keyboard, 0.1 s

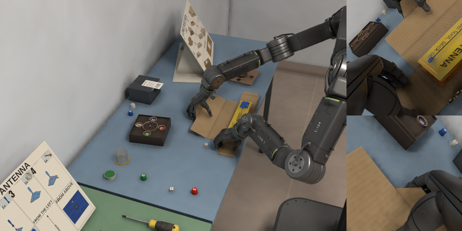R 92 1115 1498, 24 97 -4, -96 25 15, 71, tips 12 -3 105, 18 81 106, 3 81 106, -11 82 102, -23 81 89. L 187 1126 1306, 2 100 8, 86 2 -52, 44, tips 13 -11 105, 18 -67 105, 4 -68 105, -10 -69 102, -23 -70 92. Base. Camera 1920, -1 60 80, 100 3 0

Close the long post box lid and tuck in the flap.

L> x2
